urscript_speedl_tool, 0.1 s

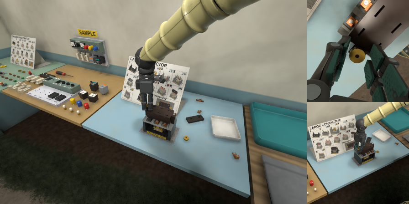R -29 419 536, 0 100 1, -2 1 -100, 36. Base. Camera 578, 0 60 80, 100 0 0

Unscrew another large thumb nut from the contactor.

speedl(in_tool([0.004, 0.001, -0.001, 0.00, -0.01, -1.28]), a=5)
rq_move(216)
set_base([0.000, 0.000, 0.00])
